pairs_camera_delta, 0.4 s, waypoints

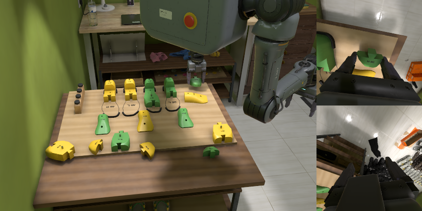R 608 13 1293, 1 83 55, 73 37 -57, 94. L 212 -139 1699, 1 83 56, 99 -7 9, 70. Base. Camera 892, -1 -83 -55

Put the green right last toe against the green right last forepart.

R: position x=-1 y=+1 z=+0 | L: position x=-79 y=+14 z=-70 rotation rx=-0.2 ry=+0.0 rz=+0.1 grip=-10 | base forward=+0 left=+0 turn_left=+0.0
